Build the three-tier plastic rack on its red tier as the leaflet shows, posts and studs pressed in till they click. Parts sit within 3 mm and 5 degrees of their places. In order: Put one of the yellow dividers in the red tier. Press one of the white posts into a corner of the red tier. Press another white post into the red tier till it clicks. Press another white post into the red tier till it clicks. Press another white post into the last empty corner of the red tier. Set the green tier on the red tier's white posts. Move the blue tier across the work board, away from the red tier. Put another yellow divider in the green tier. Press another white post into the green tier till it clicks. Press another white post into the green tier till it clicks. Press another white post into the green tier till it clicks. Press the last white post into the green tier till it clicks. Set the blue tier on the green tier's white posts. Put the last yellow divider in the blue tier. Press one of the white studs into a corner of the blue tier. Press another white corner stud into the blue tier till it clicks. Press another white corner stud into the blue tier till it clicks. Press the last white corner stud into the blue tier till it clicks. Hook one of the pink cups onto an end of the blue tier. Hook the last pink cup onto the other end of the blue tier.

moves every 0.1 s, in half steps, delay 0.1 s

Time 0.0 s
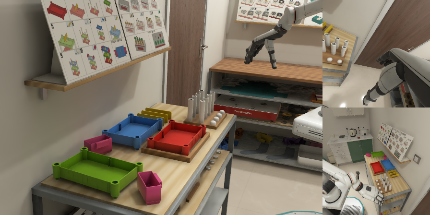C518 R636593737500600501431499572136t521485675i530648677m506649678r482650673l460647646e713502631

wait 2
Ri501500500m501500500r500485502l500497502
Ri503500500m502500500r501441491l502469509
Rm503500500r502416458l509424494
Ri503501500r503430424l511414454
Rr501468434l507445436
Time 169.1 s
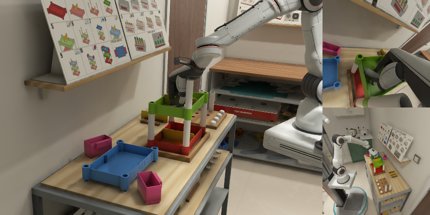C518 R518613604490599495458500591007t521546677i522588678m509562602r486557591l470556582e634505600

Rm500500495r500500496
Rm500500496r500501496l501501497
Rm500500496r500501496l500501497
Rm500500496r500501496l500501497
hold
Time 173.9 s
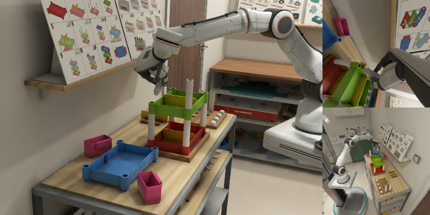C518 R501587600539565565414500552008t521546677i522588679m509564589r486560579l469560572e601528582

R496508495529480486500
R496506495527480487500
R496506495526480489500
R494506496527478491500
R494508496527478493500
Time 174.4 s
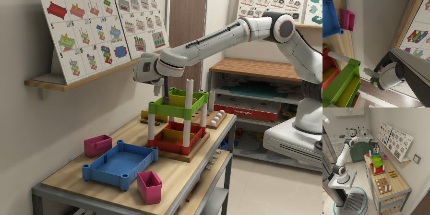C518 R499588599532542585406500535008t521546677i522588679m509564589r486560579l469560572e601531578

R494508494527478493500
R494510496525478494500
R493510498522480497500
R496510499518484498500
R497512499512488498500
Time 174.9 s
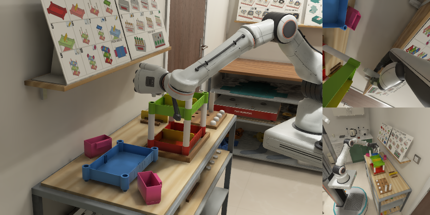C518 R495589599515517597401499515008t521546677i522588679m509564589r486560579l469560572e602530576

R500518500506494498500
R501518502502498499500
R501512502
hold
hold
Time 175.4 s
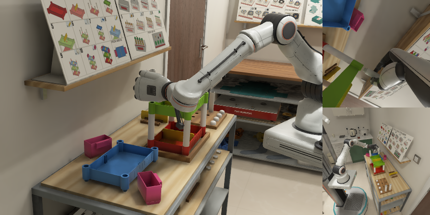C518 R494593599510511599400500510008t521546677i522588679m509564589r486560579l469560572e602532575

hold
hold
R504500499501500502500t502511497r499501500
R505504496501500504500
R503510497501500504500
R503516501
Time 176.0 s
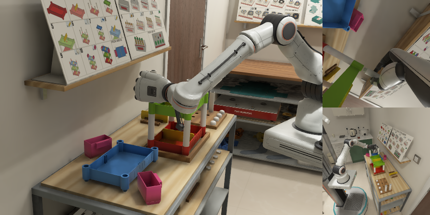C518 R494594598509511599400498510008t522546677i522588679m509564589r485561579l469560572e601532574

R503516501
R503510501
R503504501
hold
hold
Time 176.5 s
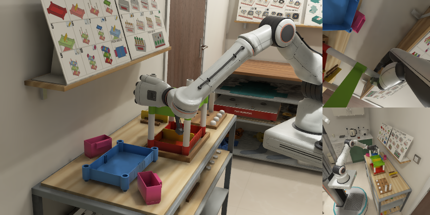C518 R494597598509510599401497510008t522546677i522588679m509564589r485561579l468560572e600534574

hold
hold
R503502501
R503504501
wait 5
Rt501506498i501494498
R503498501t501500500i500499500
Rt500499500i500501500
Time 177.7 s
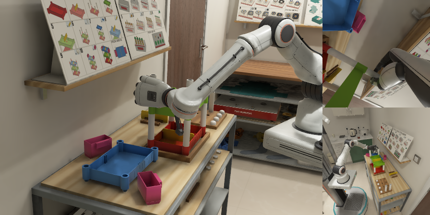C518 R494598598509511599401497510008t522546676i522588679m509564589r485561579l468560572e600534574

R502494499t500498500i500501500
R502484499t500498500i500502500
R502468499t500497500i499503500
R505446488t500494500i499506500m500499506r500498505l501497503
R508430472l500498504
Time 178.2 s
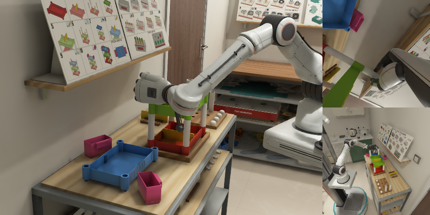C518 R494593598509510599401497510014t522542677i522592679m509564589r485561580l468560572e601533574

R508428466i500503499m500498511r500498510l501497508
R507438468i500500499m499500507r500499507l501499505
R507456477m499501506r500500505
R506470486m500500503r500500503l501500502
R503486495m500500503r500500503l501500502
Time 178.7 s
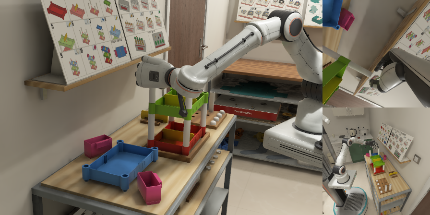C518 R496578590509511599400497510020t521538677i521596678m509562600r485558590l469556580e606528573

Rm500500503l500500502
Rm500500503r500499502l500500503
Rm500500503
hold
Rt500494501i500507502m499500507
Rt499478503i502521503m498503527l501500500
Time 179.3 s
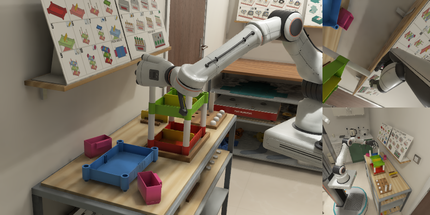C518 R496577589509511599401497510019t521538677i521596678m509561605r486557594l469556584e606528573

Rt499460502i506539502m497531559
Rt500457498i509537499m498577563
Rt501468495i506526496m500573541
Ri507514496m503552512
Rm503523500
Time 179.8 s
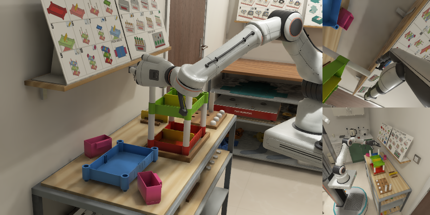C518 R496577589510511599401497510121t521491677i530641679m506627678r486557594l470556584e606529573

hold
Ri501507498
Rm500501500
hold
hold
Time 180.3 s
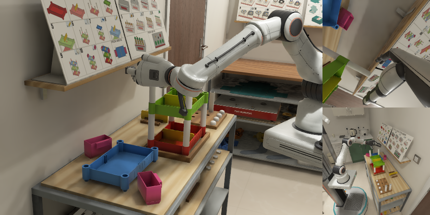C518 R496577589509511599401497510136t522484675i534647678m509649678r486557594l470556584e606529573

R503496501494500502500t500511502i500494501m500495500
R503494501489498504500t500517502i500488501m500489500
R501488502478496505500t500516501i500487500m500488500
R501486502470494505500t500511500i500490500m500488500
R502482506466492507500t500511500i500489500m500488500
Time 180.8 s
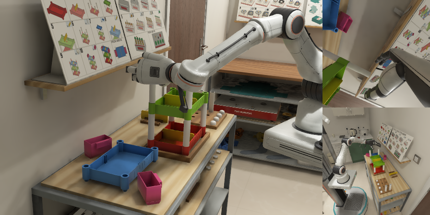C518 R496577589508519598400496509116t522500677i534636678m509639678r486557594l470556584e608526574

R502484508465492507500t500514500i500488500m500488500
R501484508462494506500t500513500i500489500m500488500
R501484508462494506500t500510500i500489500m500488500
R502482512461496504500t500509500i500488500m500488500
R503482516459496505500t500508500i500489500m500488500
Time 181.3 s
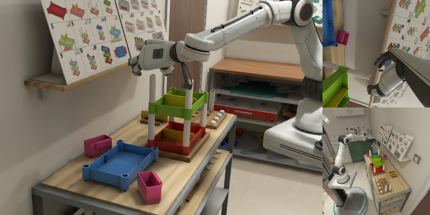C518 R495574590500549587400492504081t522518677i534619678m509620678r486557594l470556584e617516583

R504482518461494504500t500508500i500488500m500488500
R504482518461494502500t500509500i500488500m500488500
R502482520460496500500t500509500i500487500m500488500
R503484522462496500500t500510500i500494500m500494500
R504486524462494500500t500503500i500495500m500495500
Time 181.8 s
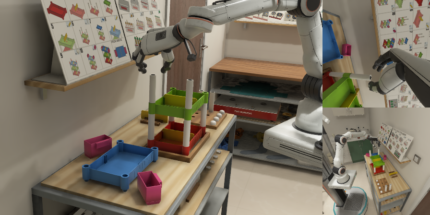C518 R495572593495577564400492503048t522531677i534599678m509601678r486557594l470556584e627508593

R504486524462492500500t500504500m500496500
R504488524462492500500t500502499i500497499m500498499
R501490523463490497500t500512497i499494498m500495498r500500497l500500498
R500492521463490497500t500502500i500499500m500499500r501500500l500499500
R500494521463490495500t500507499i500497500m500496500r500500498l500500499
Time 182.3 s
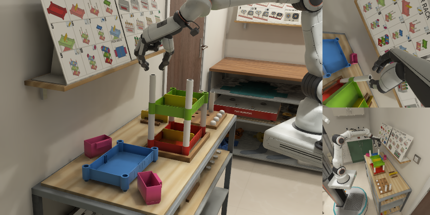C518 R495570597493594534400494498033t522539676i533593677m509595677r486557593l470556584e634505601

R502498520465490495500t501510498i500496499m500494499r500500496l501501496
R500502519469490495500t500497501i500503501m500502501r500500501l501500501
R501506516475490495500i500505501m500504501
R502510512482492495500t499490502r500500503l500500503
R502516506489496499500r500500501l500500501
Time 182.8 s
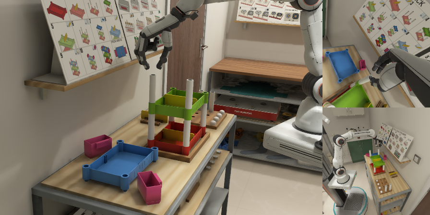C518 R495570600495600505401496489030t522542676i533593678m509593678r486557593l470555584e633505606

R503518501
R504512501
hold
R503498501
hold
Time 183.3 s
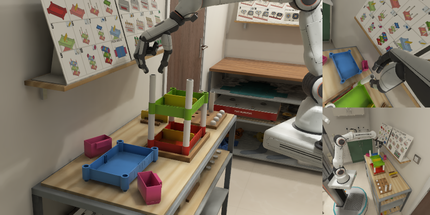C518 R495574601496600500401496488035t521538677i533595678m509595678r486557594l470556584e633505607

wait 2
R503508501497500499500
R503518501
R503530501
R502534499
R502528499
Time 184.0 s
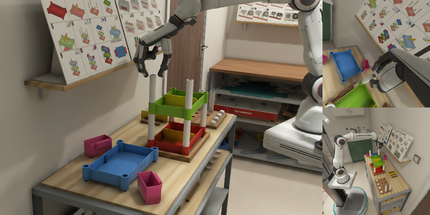C518 R494579601497600499401497488035t521538677i533595678m509595678r486557594l470556584e632505607

R504518501
hold
hold
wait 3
Rt500505500i500495500m500495500
hold
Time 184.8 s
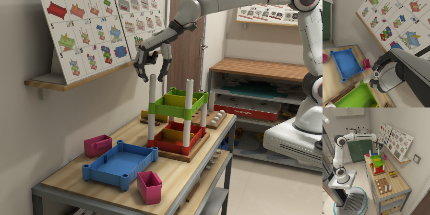C518 R494582601496600499401496488035t521538677i533595678m509595678r486557594l470556584e631505607

Rt500505500i500495500m500495500
Rt500504500i500494500m500495500
Rt500504500i500495500m500495500
Rt500504500i500494500m500495500
Rt500499500i500494500m500495500
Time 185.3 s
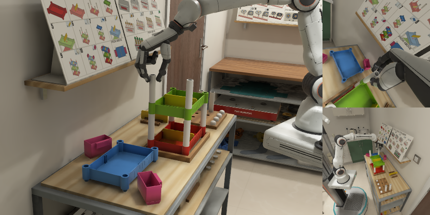C518 R494582601496600499401496488020t522545677i533586678m509587678r486557594l470556584e631505607

Rt500507498i500496499m500497499
Rt502521493i498492496m499492496r500501497l500501497
Rt504535487i497487494m499488493r500500496l501500496
R502502499t504536486i497484493m499485492r500500496l501501496
R502506499i497483494r500500496l501501496
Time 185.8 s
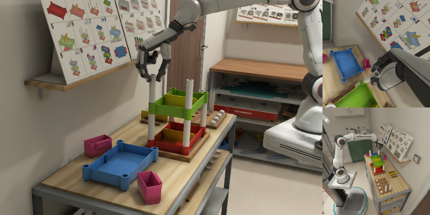C518 R494582601496600499401496488015t522547676i533584678m509584677r486557591l470556582e631505607

R503512501t503533487r500500496
R503518501r500500496l500501497
R503522501r499501496l500501497
R503526501
R504526501r500501496l500501497
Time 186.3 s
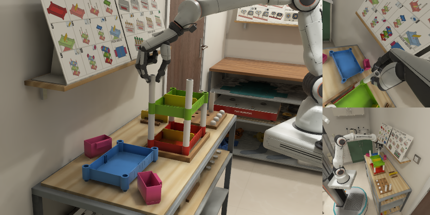C518 R494583601496600499401496488014t522548675i533584678m509584677r486557585l470558577e631505607

hold
R503518501r500501497l500501497
R503504501
R503498501r499502498
R503498501
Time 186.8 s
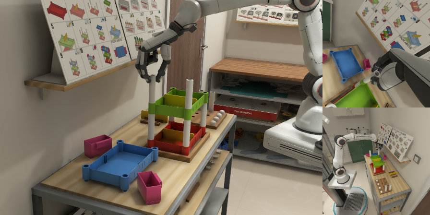C518 R494583600496600499401496488014t522548675i533585678m509584677r486559580l469559573e631506607

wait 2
R503498501t502517495i499491497m500492497
R503496501t499500500i500499500m500499500
Rt500499500i500501500m500501500
R502494499t500499500i499502500m500502500
R502482499t500499499i499502499m500502499
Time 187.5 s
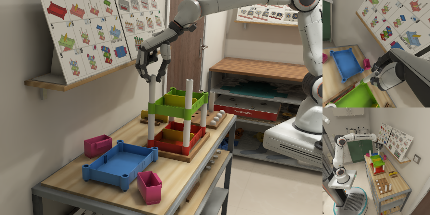C518 R494583601496600499401496488018t522546676i534586678m509585678r486560580l469559572e631506607

R505468503t500498500i500503500m500502500
R511456513t500493500i500508500m500508500r500500504l501498504
R519454527r500498505l500498504
R534468554500498500500r500497511l501497508
R550488576500496500500r500498508l500499505
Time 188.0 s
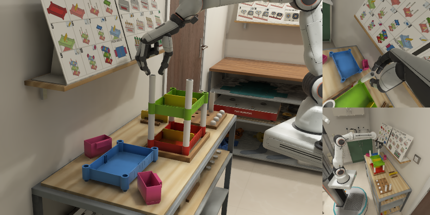C518 R496575603496600499401496488032t521540676i533593678m509593677r486559583l469558575e634505608

R559506590500494500500l500500504
R559518592500494500500r500500503l501500502
R557526591499494498500r500500503l501500502
R556530589499496498500l501500502
R559534590499496498500l500500502
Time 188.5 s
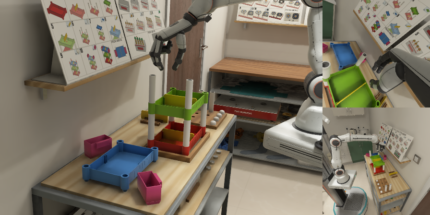C518 R511577626495600499402495483035t521538676i533595678m509594677r486557592l470556582e644502611

R560538588501494497500
R560538588501494497500l501499501
R557538587499494498500l501499501
R558538588502494499500
R558538588501496497500
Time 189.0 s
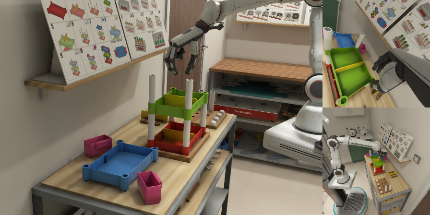C518 R527587650495600498403495478035t521538676i533595678m509594677r486557594l470556584e648502614

R557536587499496498500
R557538587499494498500
R560540588501494497500
R557538587501496497500
R557538587501496497500
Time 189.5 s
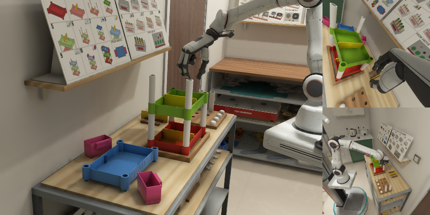C518 R542598674495600498404495472035t521538676i533595678m509594677r486557594l470555584e646503622

R555538587501494497500
R555538587502494499500
R557540587502496499500
R557540587501496497500
R557540585501494497500
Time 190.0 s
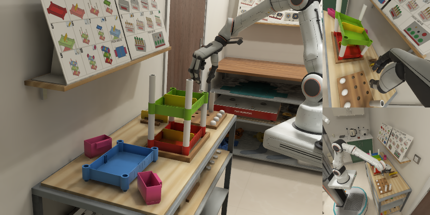C518 R558609698495600499405495468035t521538676i533595678m509594677r486557594l470555584e643507635

R553540580
R549536573502496499500
R537530557
R527526539499498498500
R515524520
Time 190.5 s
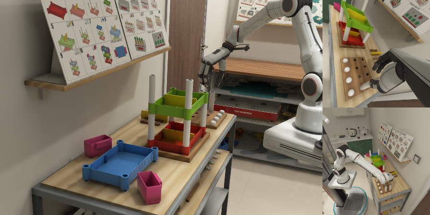C518 R572619719495600498407495464035t521538676i533595678m509594677r486557594l470555584e642515651

R506520504502500499500
hold
R501500497
hold
hold
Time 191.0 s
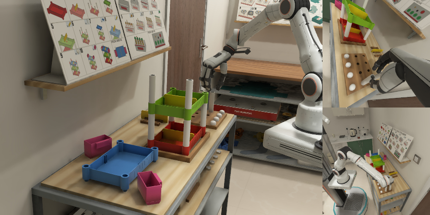C518 R574623722496600499407496463035t521538676i533595678m509594677r486557594l470555584e642517654

hold
hold
hold
R499500496
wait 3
R502508499
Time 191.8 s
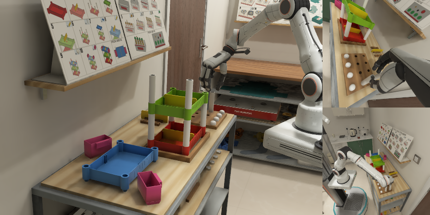C518 R573623721496600499407496463035t521538676i533595678m509594677r486557594l470555584e642517654

R500518500502498499500
R500528500
R500534500
R502528499
R501518497
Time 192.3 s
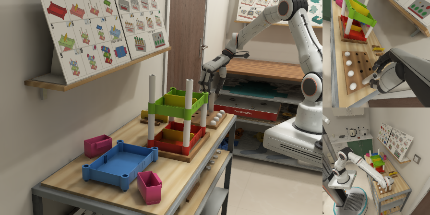C518 R573629722497600499407497462035t521538676i533595678m509594677r486557594l470555584e640519656

R501508497
hold
hold
R502496499
hold
